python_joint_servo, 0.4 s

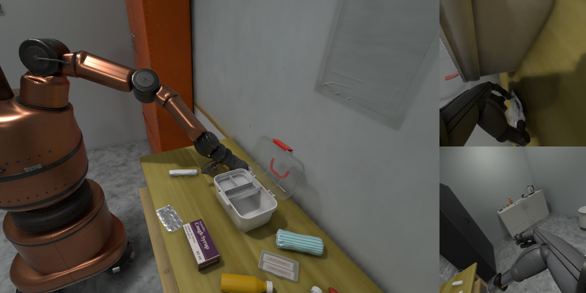R joints -20 35 -1 137 16 -62 62, 504 2 360, 62 73 -29, 74 -66 -11, 81, tips 13 -10 103, 18 89 104, 3 90 105, -11 90 102. L joints -109 -83 -138 43 44 -31 -134, 392 751 3, -31 48 -82, -84 -55 0, 31, tips 13 -10 91, 13 -69 92, 5 -37 57, -8 -34 52. Torso joints 152. Camera 985 345 589, -75 38 -54, 43 90 3
right.servo_j([-0.356, 0.602, -0.019, 2.386, 0.275, -1.075, 1.080])
right.gripper.move(0.081)
right.move_thumb(0.013, -0.010, 0.103)
right.move_index(0.018, 0.089, 0.104)
right.move_middle(0.003, 0.090, 0.105)
right.move_ring(-0.011, 0.090, 0.102)
left.servo_j([-1.908, -1.453, -2.407, 0.752, 0.769, -0.542, -2.338])
left.gripper.move(0.031)
left.move_thumb(0.013, -0.010, 0.091)
left.move_index(0.013, -0.069, 0.092)
left.move_middle(0.005, -0.037, 0.057)
left.move_ring(-0.008, -0.034, 0.052)
torso.move(0.152)

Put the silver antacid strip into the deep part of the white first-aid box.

right.servo_j([-0.356, 0.601, -0.019, 2.386, 0.276, -1.074, 1.079])
left.servo_j([-1.880, -1.446, -2.353, 0.787, 0.737, -0.567, -2.356])
left.gripper.move(0.028)
left.move_thumb(0.012, -0.012, 0.091)
left.move_index(0.013, -0.068, 0.091)
left.move_middle(0.005, -0.037, 0.058)
left.move_ring(-0.008, -0.035, 0.051)
